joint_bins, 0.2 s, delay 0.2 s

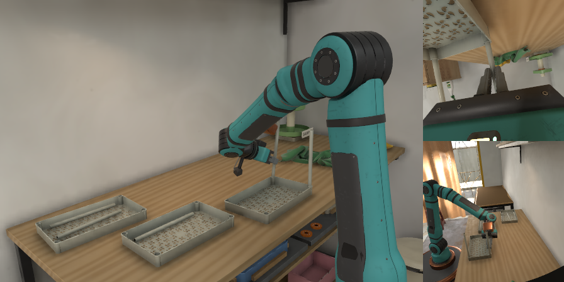R joints 32 5 118 -71 65 116, 492 -492 95, -29 -83 -48, 95 -33 -1, 11. Base. Camera -16 685 518, 53 -81 -26, -84 -54 -4

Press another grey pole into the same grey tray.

128 128 129 126 128 128 0 128 128 128
